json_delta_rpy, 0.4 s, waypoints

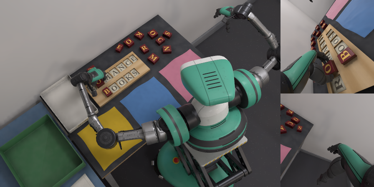R 495 -348 179, 0 0 -100, 100 0 0, 96, tips 15 -12 123, 21 106 124, 4 106 125, -13 107 122, -28 104 102. L 576 397 37, 21 4 -98, -22 98 -1, 41, tips 15 -18 124, 24 -74 125, 6 -74 125, -10 -43 56, -22 -42 51. Base. Camera -265 517 1520, 40 -18 -90, -47 -88 -4

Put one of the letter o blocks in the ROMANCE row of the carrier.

{"right": {"position": {"x": -0.1, "y": -0.1, "z": 0.0}}, "left": {"position": {"x": 0.6, "y": -0.1, "z": -2.1}, "grip": 0.45, "thumb": {"thumb_x": 0.0, "thumb_y": 1.6, "thumb_z": 0.1}, "index": {"index_x": -0.2, "index_y": -1.7, "index_z": 0.0}, "middle": {"middle_x": 0.1, "middle_y": -1.7, "middle_z": 0.1}, "ring": {"ring_x": -0.1, "ring_y": -0.2, "ring_z": -0.3}, "little": {"little_x": 0.7, "little_y": 0.8, "little_z": 0.8}}}
